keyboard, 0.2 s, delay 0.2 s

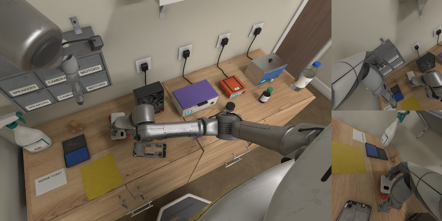R -183 822 397, -2 100 0, -97 -2 24, 83, tips 11 2 134, 26 101 135, 6 100 136, -11 43 71. L -216 357 321, 0 100 0, 43 0 -90, 104, tips 9 10 133, 25 -112 135, 6 -113 135, -11 -113 131. Camera 882, 2 84 55, 100 -2 0

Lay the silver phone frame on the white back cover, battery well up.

R> d15 r1 s7 e13
